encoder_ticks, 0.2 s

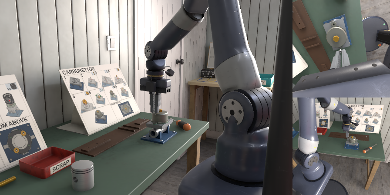R joints 16 26 97 0 56 63, 448 -113 126, 2 -1 -100, -98 -18 -1, 8. Torso joints 480. Base. Camera -160 664 382, 63 -75 -21, -77 -64 0
2233,2343,3148,2047,2689,2766,8,480,0,0,2048

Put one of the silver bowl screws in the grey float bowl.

2230,2361,3157,2046,2662,2770,0,480,0,0,2048
